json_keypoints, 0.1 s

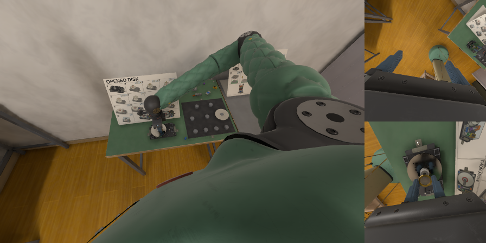R 526 -126 77, 0 0 -100, 92 -39 0, 32. L 549 500 642, 0 0 -100, 0 -100 0, 110. Base. Head -32 58. Camera 121 -32 769, 45 -28 -85, -52 -85 1
{"right": {"points": [526.3, -125.0, 197.3, 502.1, -115.4, 77.3, 549.7, -135.6, 77.2]}, "left": {"points": [549.0, 500.2, 761.6, 548.8, 435.1, 641.7, 548.7, 565.1, 641.6]}, "base": [0.0, 0.0, 0.000], "head": [-0.551, 1.008]}

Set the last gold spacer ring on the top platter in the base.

{"right": {"points": [531.1, -115.1, 191.7, 521.6, -111.3, 71.7, 540.3, -119.1, 71.7]}, "left": {"points": [548.7, 499.7, 761.8, 548.6, 434.6, 641.9, 548.5, 564.6, 641.7]}, "head": [-0.548, 1.007]}
